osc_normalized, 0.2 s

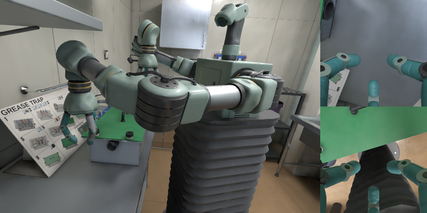R 348 -127 333, -1 -1 -100, -89 -45 1, 45, tips 0 -31 146, 27 16 147, -26 15 146. L 580 129 223, -1 0 -100, -58 81 0, 46, tips 0 31 147, 27 -15 147, -27 -16 147. Base. Camera 469 618 492, -24 -92 -32, -97 23 7

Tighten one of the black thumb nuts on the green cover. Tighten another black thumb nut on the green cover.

[0.028, -0.195, -0.057, 0.018, -0.003, 0.652, 0.37, 0.000, 0.000, 0.000, 0.000, 0.000, 0.000, 0.000, 0.000, 0.000, 0.045, -0.249, -0.020, 0.002, -0.002, 0.286, 0.36, 0.000, 0.000, 0.000, 0.000, 0.000, 0.000, 0.000, 0.000, 0.000, 0.000, 0.000, 0.000]
